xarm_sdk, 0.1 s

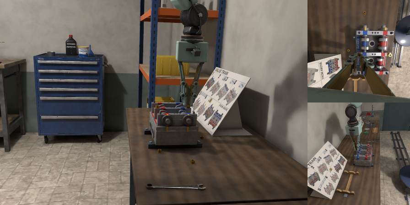R 233 -834 170, 0 0 -100, 12 99 0, 12. Base. Camera -879 -543 427, 96 -13 -23, -12 -99 3
arm.set_servo_cartesian([233.2, -834.5, 169.8, 179.9, -0.1, 172.8])
arm.set_gripper_position(57)
base.move(0.0, 0.0, 0.0)

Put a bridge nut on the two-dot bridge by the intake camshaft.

arm.set_servo_cartesian([232.3, -837.9, 168.8, 180.1, 0.1, 152.8])
arm.set_gripper_position(0)
